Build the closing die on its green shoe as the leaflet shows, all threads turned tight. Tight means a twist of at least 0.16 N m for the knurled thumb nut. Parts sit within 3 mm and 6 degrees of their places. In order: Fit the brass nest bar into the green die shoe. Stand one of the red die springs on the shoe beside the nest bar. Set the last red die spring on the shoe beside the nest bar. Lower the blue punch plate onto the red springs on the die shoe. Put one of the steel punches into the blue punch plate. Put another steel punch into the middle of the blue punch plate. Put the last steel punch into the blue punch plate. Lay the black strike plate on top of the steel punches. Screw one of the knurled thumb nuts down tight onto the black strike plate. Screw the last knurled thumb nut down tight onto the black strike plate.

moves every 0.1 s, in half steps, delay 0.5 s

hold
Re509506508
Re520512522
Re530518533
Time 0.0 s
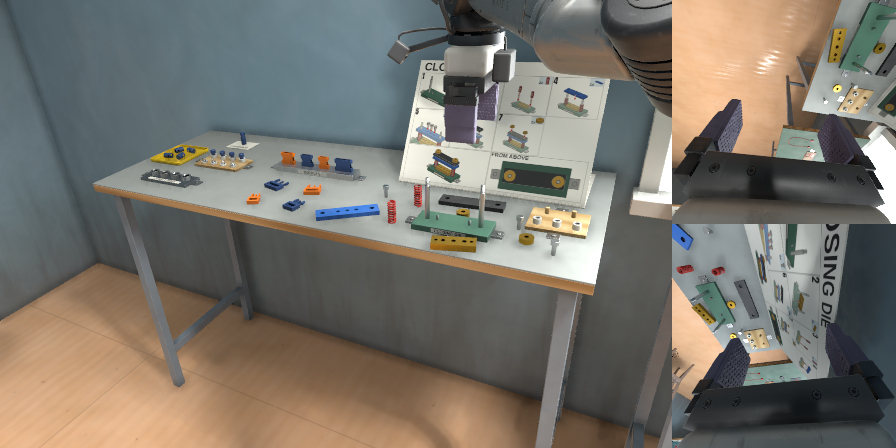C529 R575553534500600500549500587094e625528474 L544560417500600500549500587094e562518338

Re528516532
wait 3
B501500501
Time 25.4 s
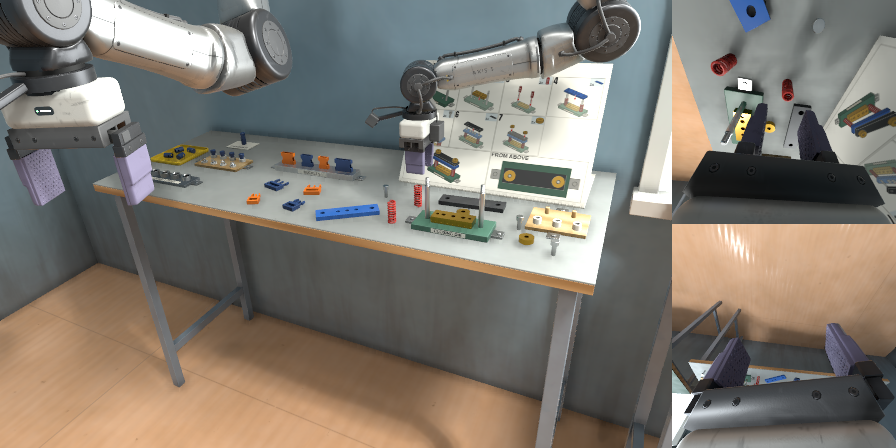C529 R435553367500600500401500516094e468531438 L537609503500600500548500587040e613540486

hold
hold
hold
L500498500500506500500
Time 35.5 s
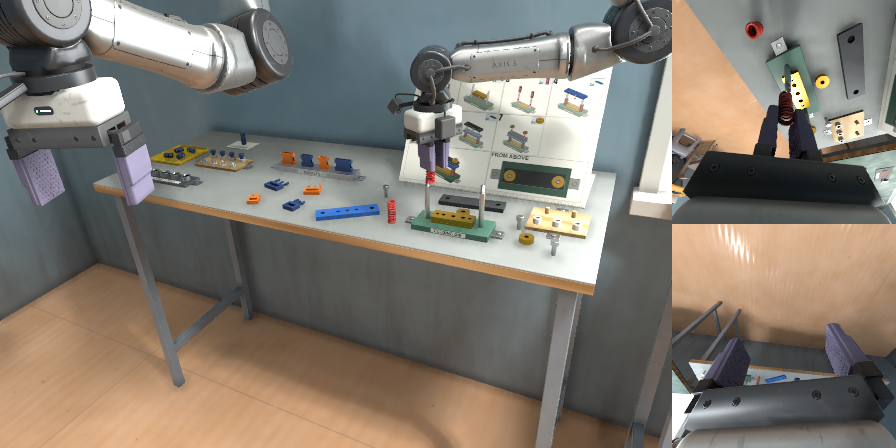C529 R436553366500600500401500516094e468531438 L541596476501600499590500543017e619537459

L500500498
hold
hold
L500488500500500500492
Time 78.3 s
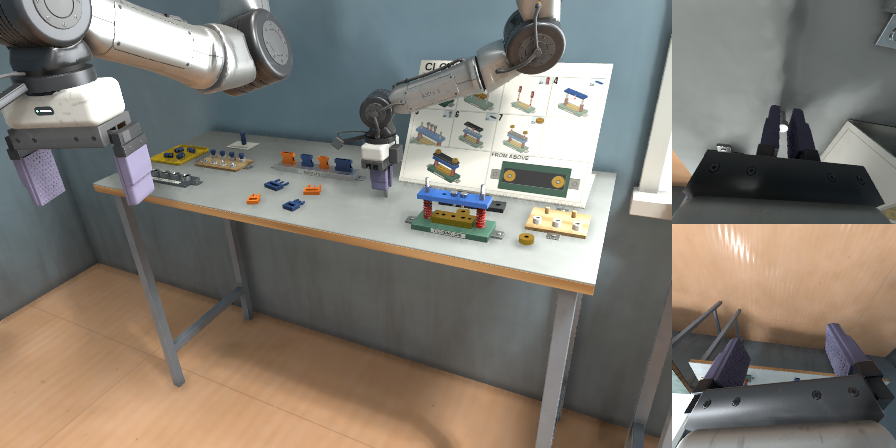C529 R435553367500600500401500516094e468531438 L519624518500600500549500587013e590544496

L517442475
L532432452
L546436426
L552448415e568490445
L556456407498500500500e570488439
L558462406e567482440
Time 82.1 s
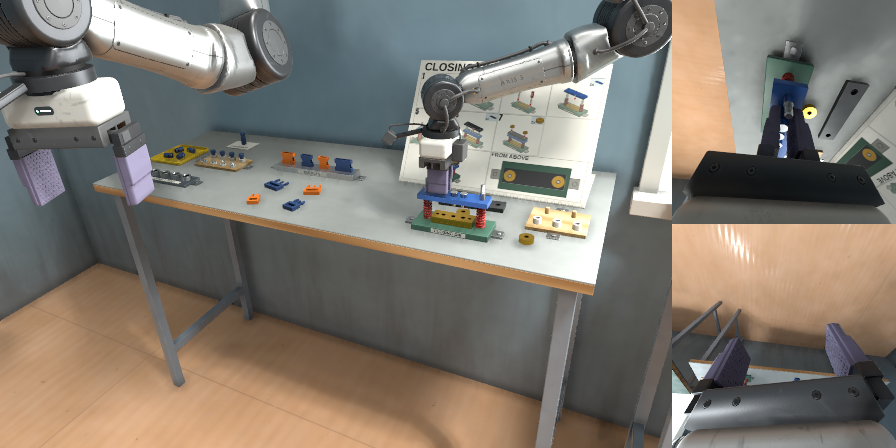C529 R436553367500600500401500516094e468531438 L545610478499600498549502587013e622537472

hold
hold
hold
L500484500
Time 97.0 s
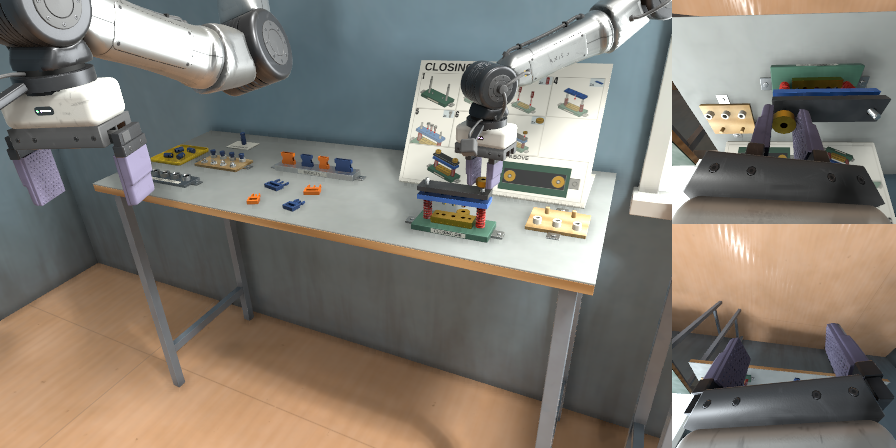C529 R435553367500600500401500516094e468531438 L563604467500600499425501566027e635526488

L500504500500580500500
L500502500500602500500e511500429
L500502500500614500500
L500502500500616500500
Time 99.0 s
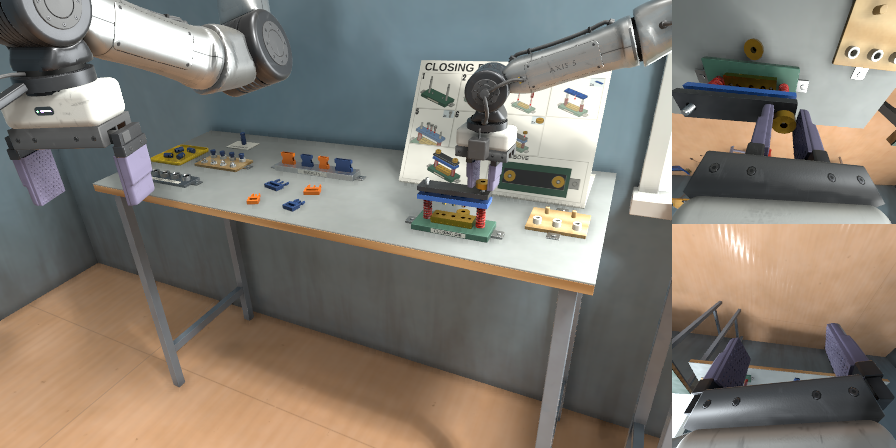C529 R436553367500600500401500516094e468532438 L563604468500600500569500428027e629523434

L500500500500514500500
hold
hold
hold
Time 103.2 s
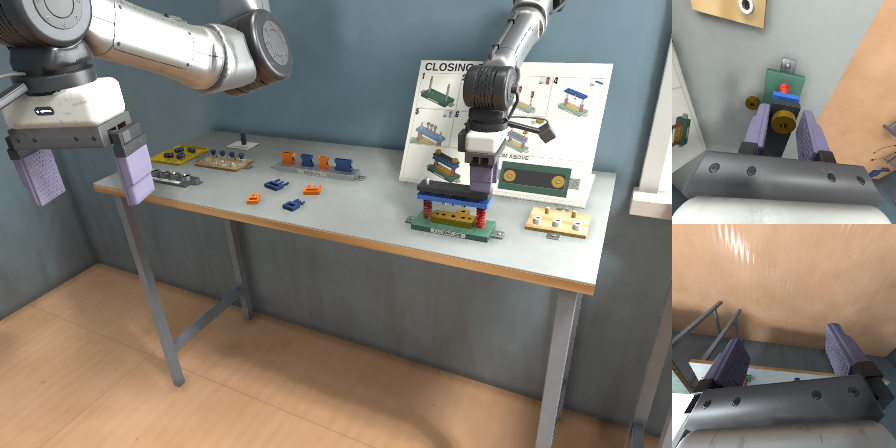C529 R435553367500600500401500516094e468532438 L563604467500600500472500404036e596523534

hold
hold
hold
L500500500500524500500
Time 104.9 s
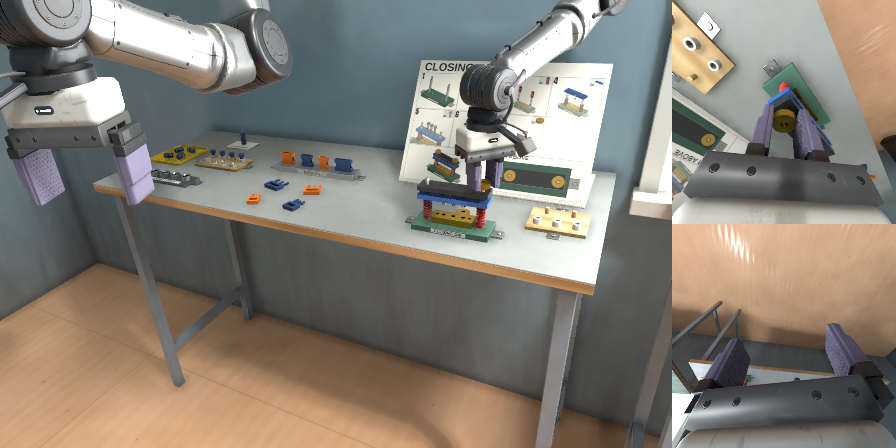C529 R436553367500600500401500516094e468531438 L563604468500600500400500496027e627526507

L498500498500610500500
L498500500500610500500e512500421
L498500500500610500500
L498500500500610500500
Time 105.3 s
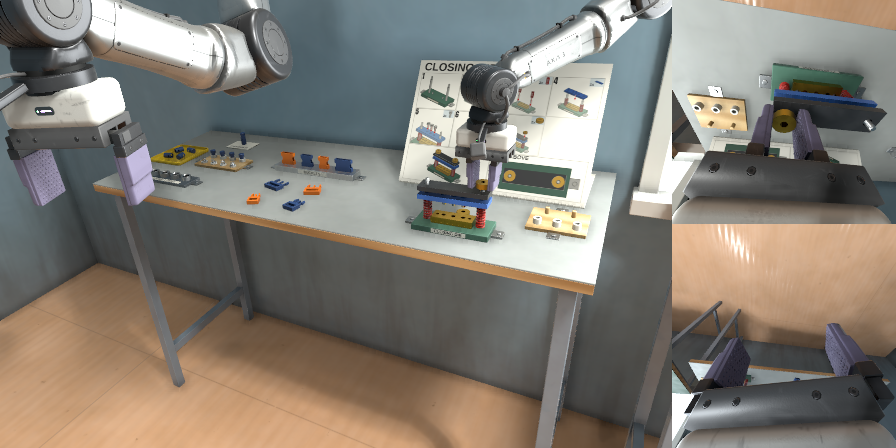C529 R436553367500600500401500516094e468531438 L563604468500600500428500569027e635526490

L498500500500610500500
L498500500500610500500
L498500500500610500500
L498500500500610500500
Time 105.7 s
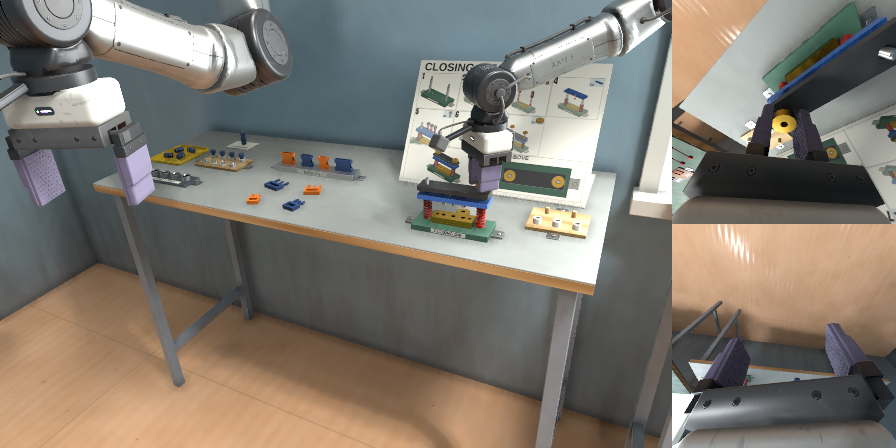C529 R436553367500600500401500516094e468532438 L563604468500600500500500600027e638526474

L498500502500610500500
L498500502500610500500
L500500502500608500500
L500500502500610500500
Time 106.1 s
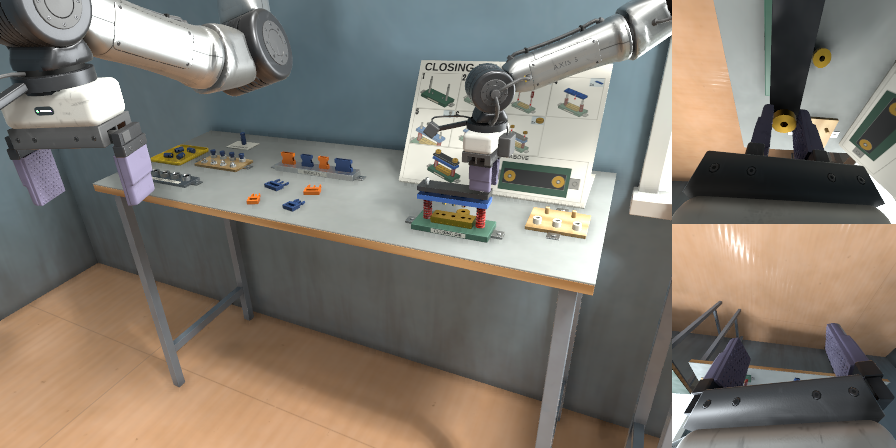C529 R436553367500600500401500516094e468531438 L563604467500600500572500570027e637525461

L500500502500610500500
L500500502500610500500
L500500502500608500500e469494434
L500500500500610500500
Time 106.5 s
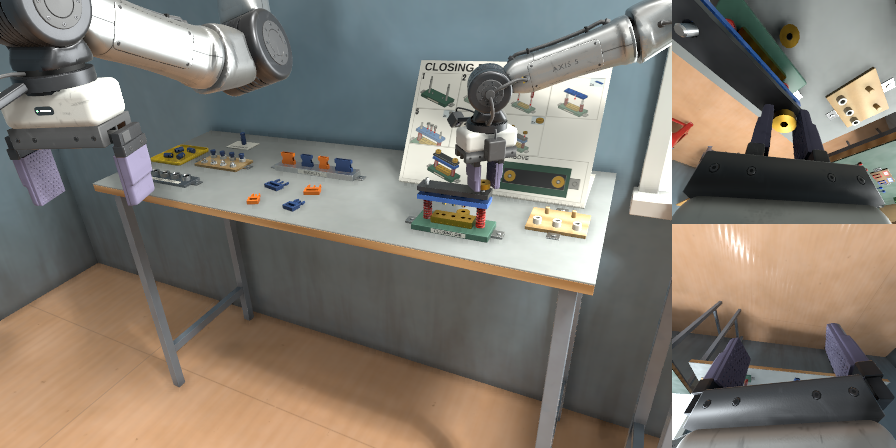C529 R436553366500600500401500516094e468531438 L563604467500600500600500497027e635525449

L500500500500610500500
L500500500500604500510
L502500500500572500509
L502500500500538500500
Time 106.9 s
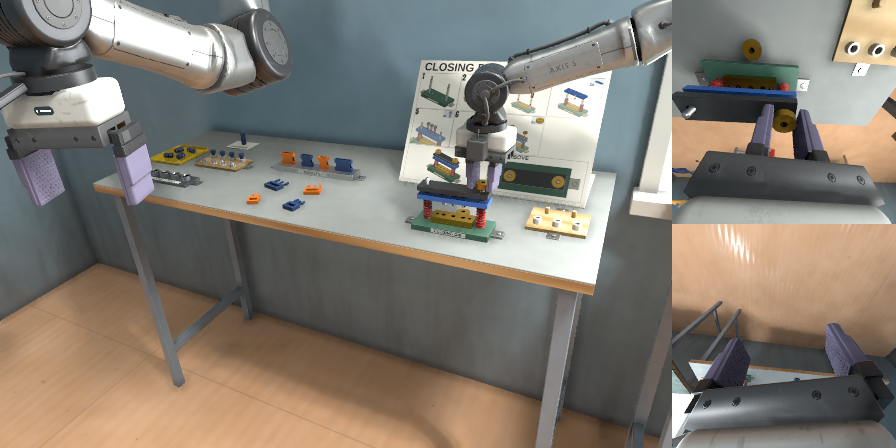C529 R435553367500600500401500516094e468532438 L563604467500600500567500426027e630523436

hold
hold
L498500500500500500500
hold
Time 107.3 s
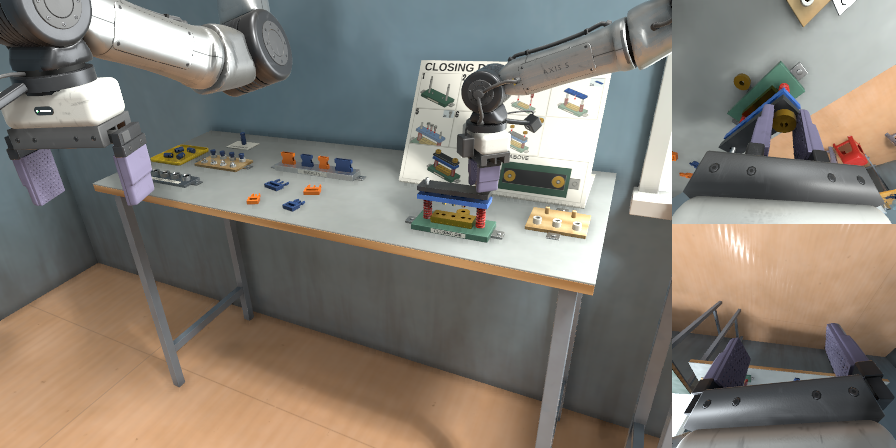C529 R435553367500600500401500516094e468532438 L563605468500600500504500400027e622522424

hold
hold
L500500500500476500500
L500500500500450500500
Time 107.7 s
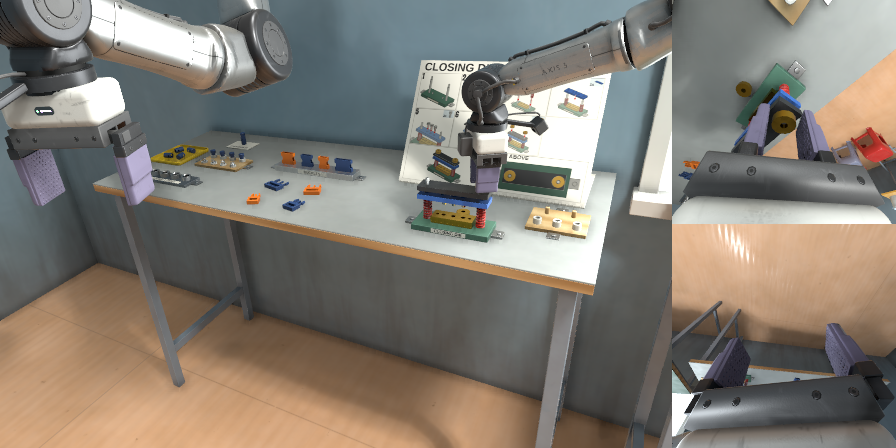C529 R436553367500600500401500516094e468532438 L563605468500600500498500400036e621522423

L502500500500422500500
L500500500500402500500
L500500500500392500500
L500500500498390500500
L500500500498390500500
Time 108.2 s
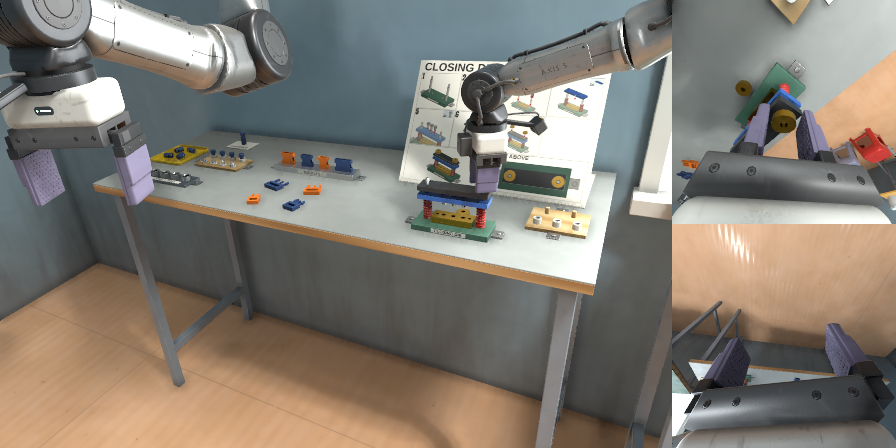C529 R435553367500600500401500516094e468532438 L563605467500600500509500400036e623522426

L500500500500390502500
L500500500500390502500
L500500500500390500500
L500500502500390500500
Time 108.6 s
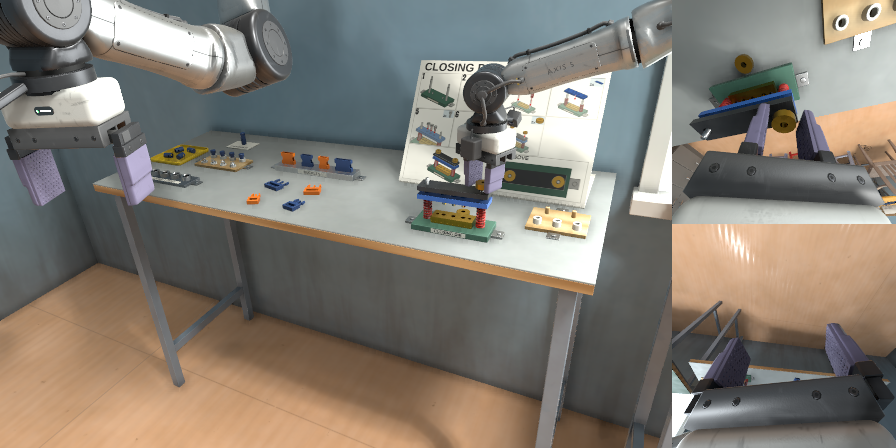C529 R436553367500600500401500516094e468532438 L563605467500600500572500430036e631524439

L500500500500390500500
L500500500500392500500
L500500500498392500500
L500500500498390500500
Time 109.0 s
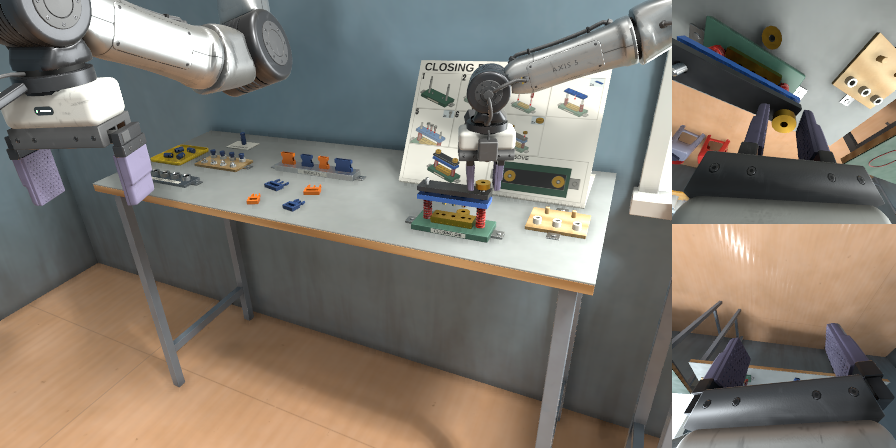C529 R436553367500600500401500516094e468532438 L563605467500600500600500503036e636525452

L500500502500390500500
L498500500500390500500
L498500500500390500500
L500500500500390500500e491500562
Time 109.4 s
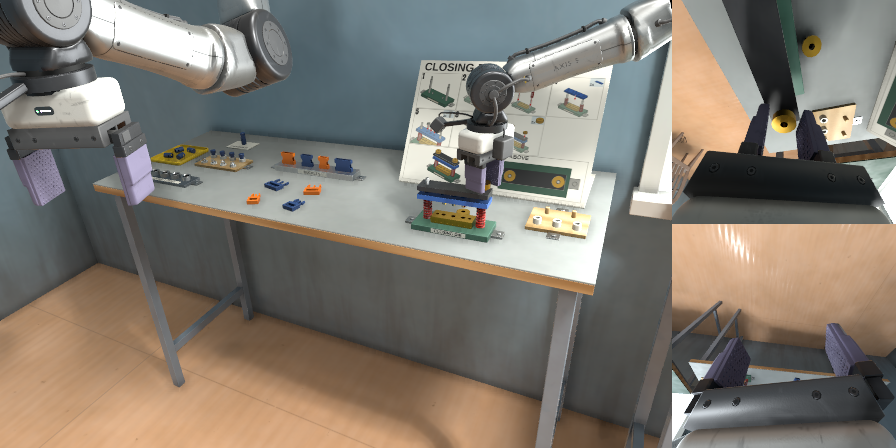C529 R436553367500600500401500516094e468532438 L563605467500600500567500574036e638526464

L500500500500390500500
L500500500498390500500
L500500502498390500500
L500500502500390500500
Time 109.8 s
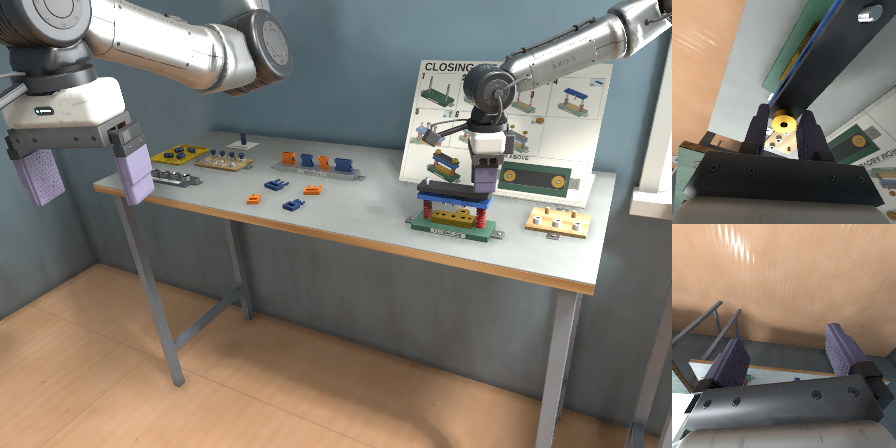C529 R435553367500600500401500516094e468532438 L563605467500600500493500600036e637526478

L498500498500392502500
L498500500498392500500
L500500502500390500500e448498583
L500500502500390500500
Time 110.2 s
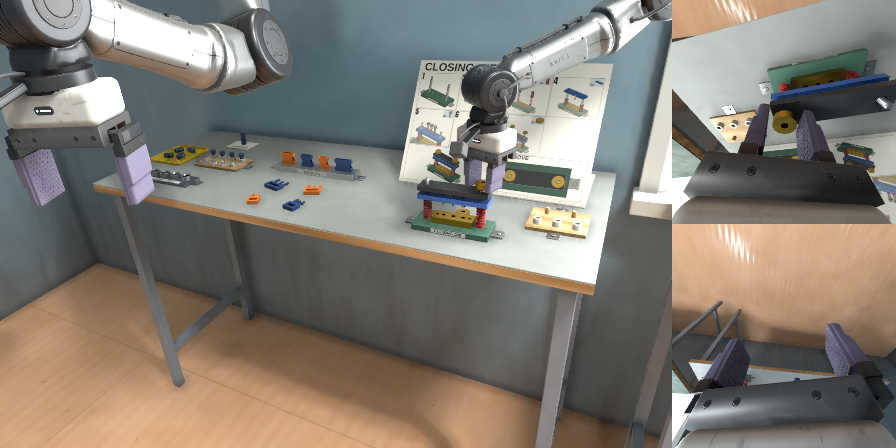C529 R435553367500600500401500516094e468531438 L563605467500600500423500564036e633526493

L500500498498396500464
L500500500500428500500
L500500500500462500500
hold
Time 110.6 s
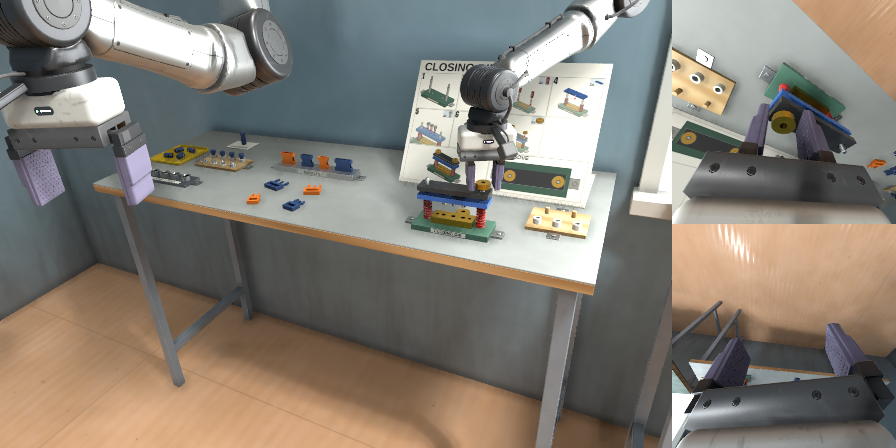C529 R436553367500600500401500516094e468532438 L563605468500600500401500490036e624526511

hold
L500500498498500500500
hold
hold
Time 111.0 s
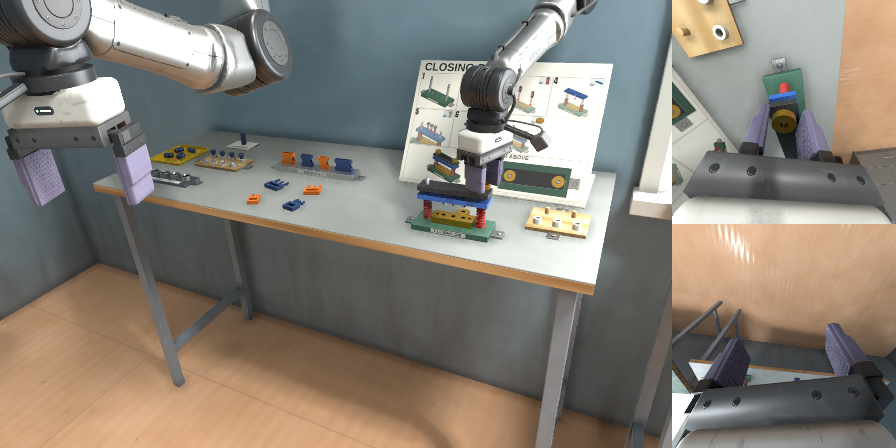C529 R435553367500600500401500516094e468532438 L563605468500600500426500433028e613525523

hold
L500500498500524500500e525502479
L500500498500550500500
L500500498498578500500
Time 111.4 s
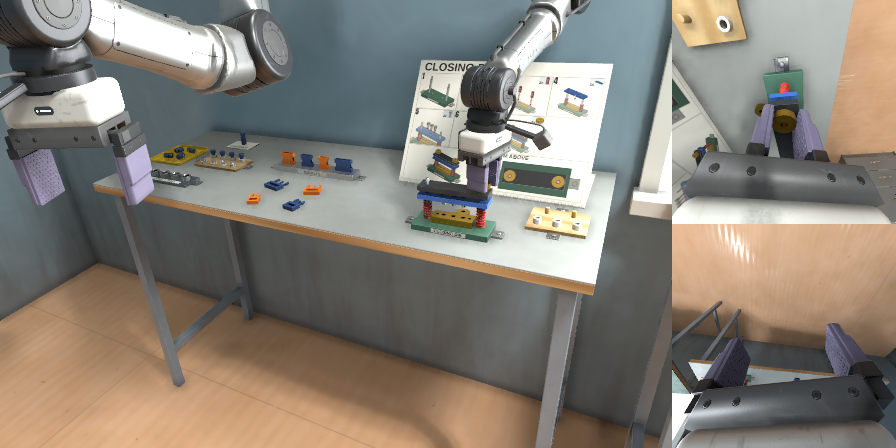C529 R435553367500600500401500516094e468532438 L563605468500600500428500431027e612525523

L500500498498598500500
L500500498500610500500e566504409
L498500498500612500500
L498500498500612500500
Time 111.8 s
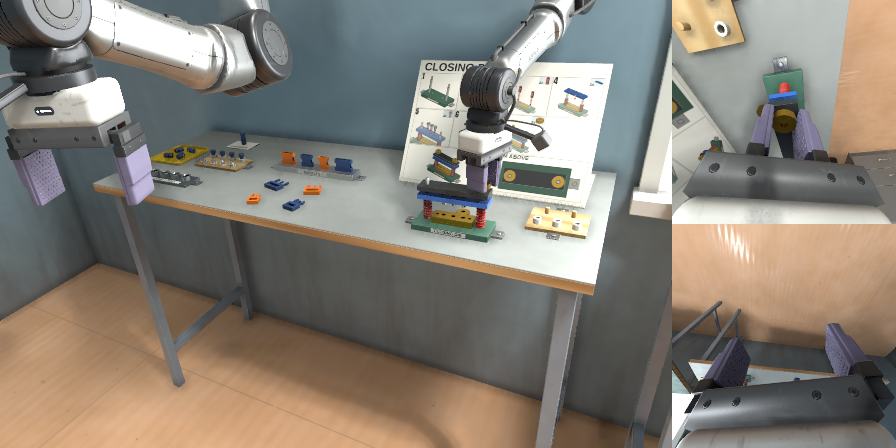C529 R436553367500600500401500516094e468532438 L563605468500600500417500444027e617525519

L498500498500612500500
L498500498500612500500
L498500498500612500500
L498500498500610500500
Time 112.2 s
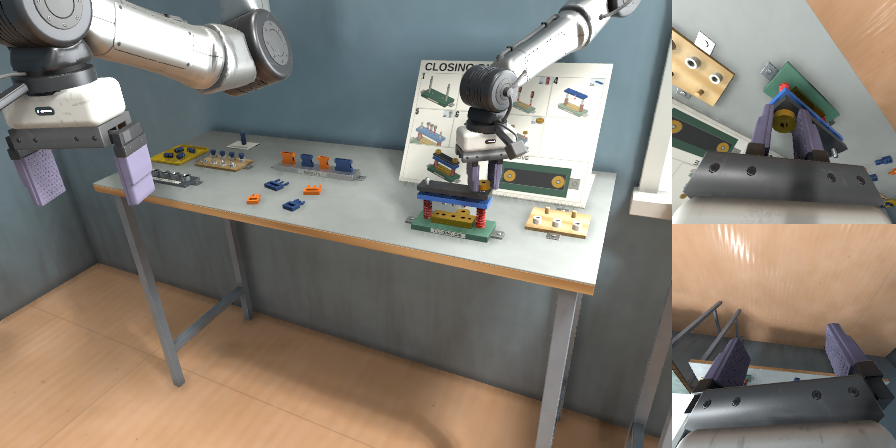C529 R436553367500600500401500516094e468531438 L563605468500600500401500515027e629526503

L498500500500610500500
L498500500500612500500
L498500500500612500500
L498500500500610500500e500498429
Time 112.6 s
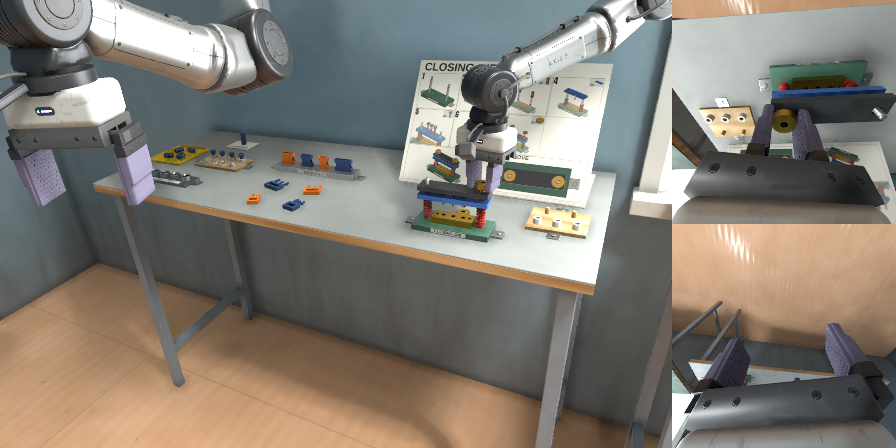C529 R436553367500600500401500516094e468531438 L563605468500600500442500582027e636526486

L498500500500610500500
L498500500500610500500
L498500502500610500500
L498500502500610500500
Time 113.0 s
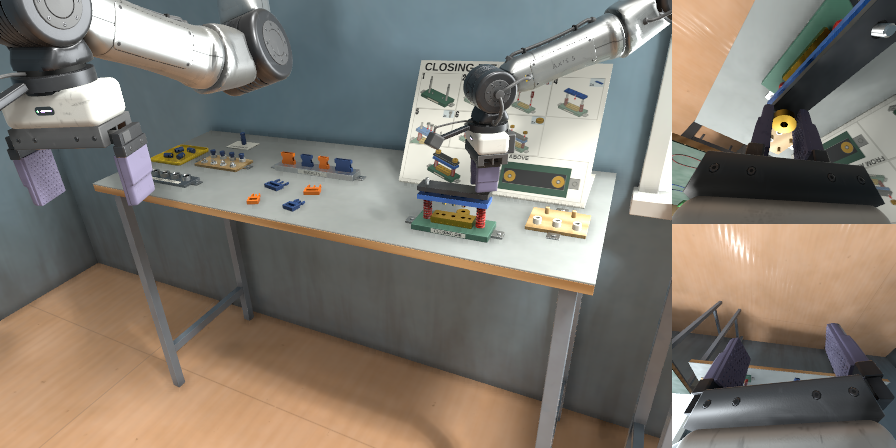C529 R436553367500600500401500516094e468531438 L563605467500600500519500598027e638526472

L498500502500610500500
L500500502500610500500
L500500502500610500500
L500500502500610500500
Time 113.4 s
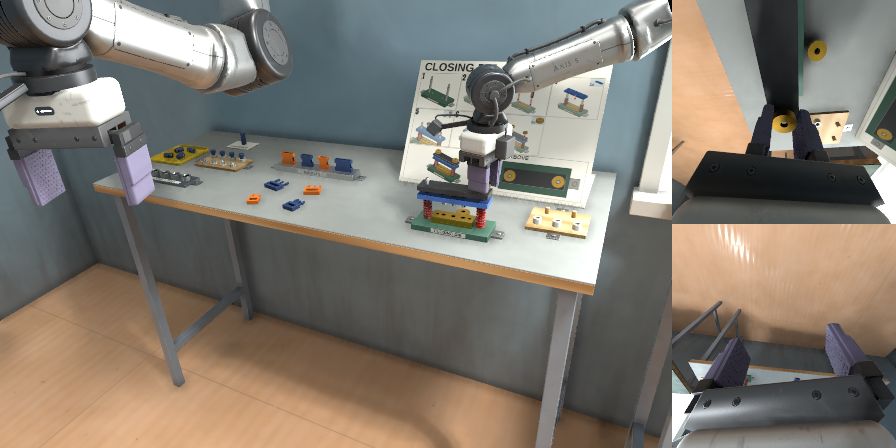C529 R436553367500600500401500516094e468532438 L563605467500600500584500555027e637525458

L500500502500610500500
L500500502500610500500
L500500502500610500500
L502500500500610500500e457492432
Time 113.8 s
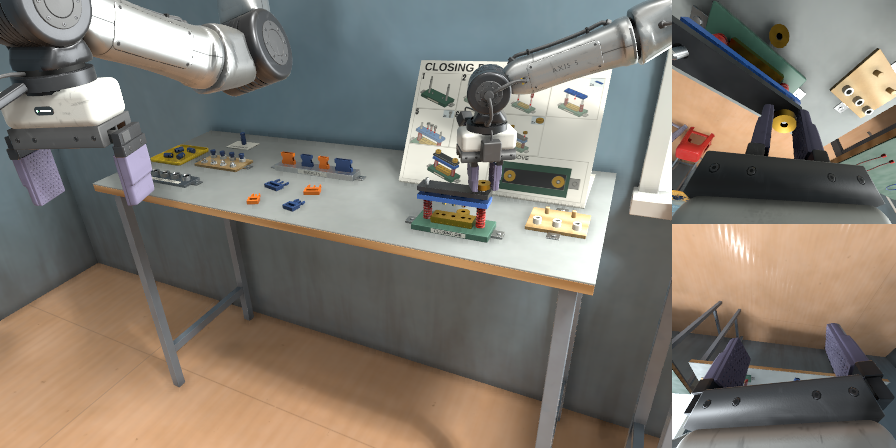C529 R435553366500600500401500516094e468532438 L563605467500600500598500478027e634524446

L502500500500604500510
L502500500500574500500
L502500500500538500500
L502500500498514500500
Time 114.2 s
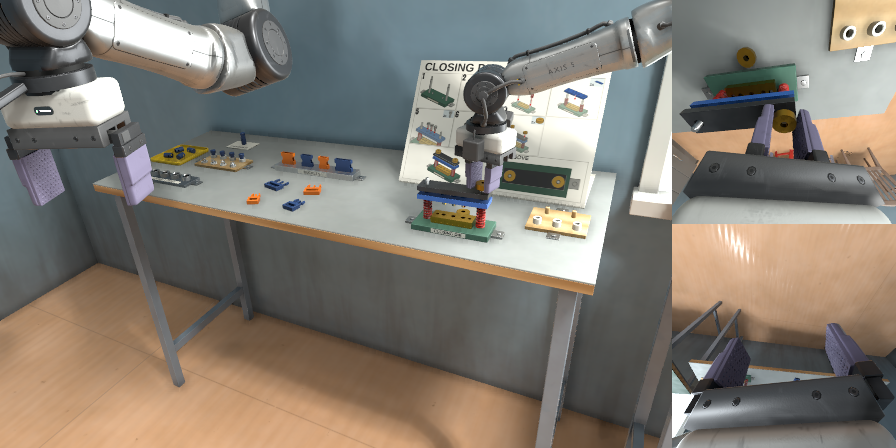C529 R435553366500600500401500516094e468532438 L563605467500600500552500414027e628523433

hold
hold
hold
hold
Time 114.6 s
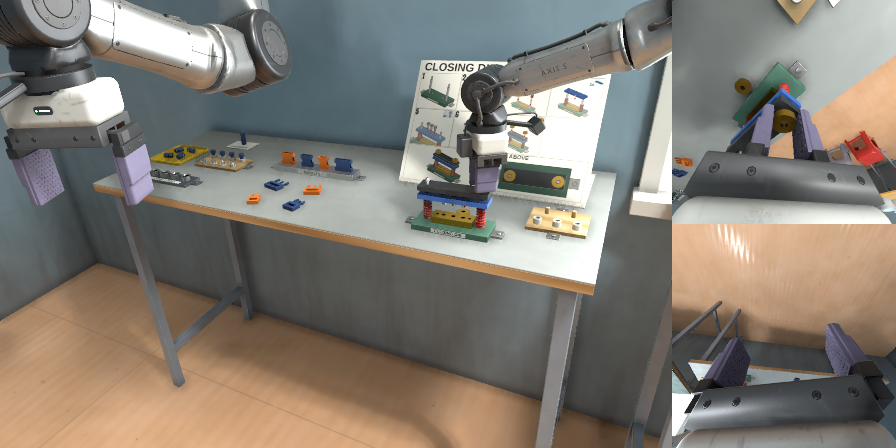C529 R435553367500600500401500516094e468532438 L563605468500600500499500400028e621522423

hold
L500500500502476500500
L500500500502450500500
L502500500500422500500
L500500500498402500500
L500500500500392500500
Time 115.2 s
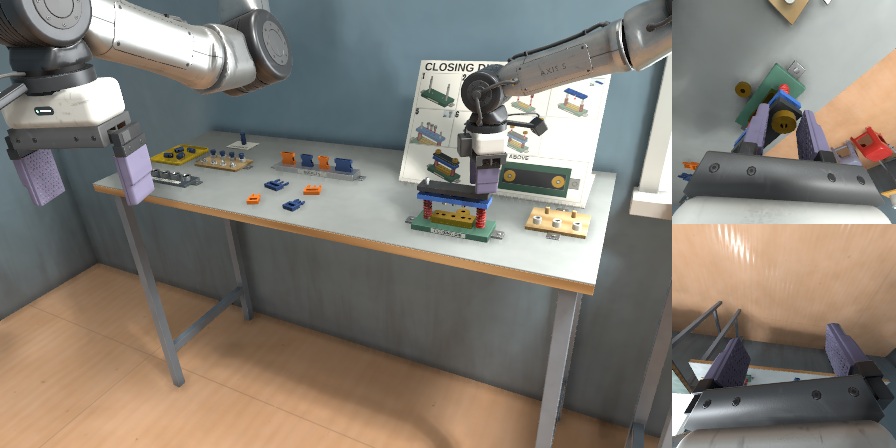C529 R436553367500600500401500516094e468532438 L563605468500600499498499400037e621522423

L500500500500390502500
L500500500500390502500
L500500500500390500500
L500500500500390500500
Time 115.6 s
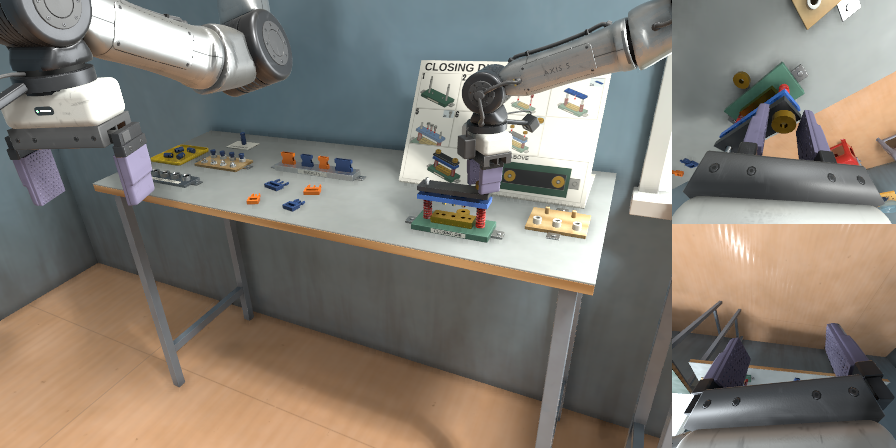C529 R436553367500600500401500516094e468532438 L563605467500600500539500408037e627523432

L500500500500390500500
L500500502500390500500
L498500500498392500500
L500500500498392500500
